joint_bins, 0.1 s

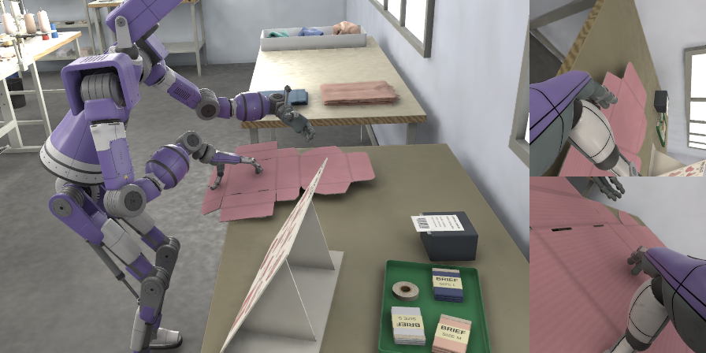R joints 32 21 -52 126 -16 -72 35, 396 6 793, 26 0 -97, 89 38 24, 96, tips 14 -37 105, 21 130 107, 5 121 113, -13 131 104. L joints 63 26 5 47 94 -81 33, 608 238 903, -2 -99 14, -82 10 57, 96, tips 15 12 123, 21 -104 125, 4 -106 126, -13 -107 122. Torso joints 414. Base. Camera 627 -1618 1579, -8 90 -43, 100 6 -5

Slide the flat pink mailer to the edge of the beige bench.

123 129 127 127 115 138 134 255 128 128 128 128 128 128 128 130 128 128 128 128 127 128 128 130 128 129 129 255 128 128 128 128 128 128 128 128 128 128 128 128 128 128 128 128
